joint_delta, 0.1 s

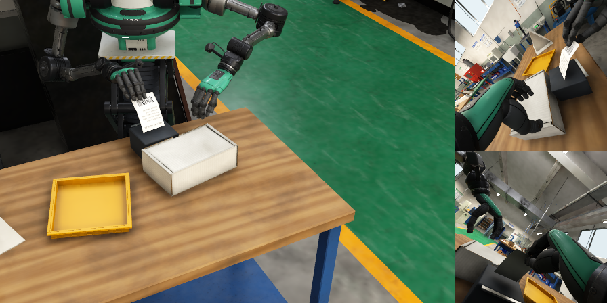R joints 12 19 -39 124 -27 -25 43, 489 46 1017, 75 44 -50, 43 25 87, 0, tips 15 41 124, 21 52 126, 4 53 125, -12 48 121, -28 49 109. L joints 53 70 -46 106 92 -47 -17, 540 239 993, 19 -17 -97, -71 65 -25, 57, tips 15 -10 124, 21 -82 125, 4 -83 125, -12 -83 122, -27 -85 109. Torso joints 268. Base. Camera 2150 194 1973, -82 6 -57, 6 100 2

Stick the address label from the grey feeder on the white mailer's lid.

R543509489526543446485501t501507498i499494498m500498499r500500500l500500500 Lt500500500i500500500m500500500r500500500 B500500500
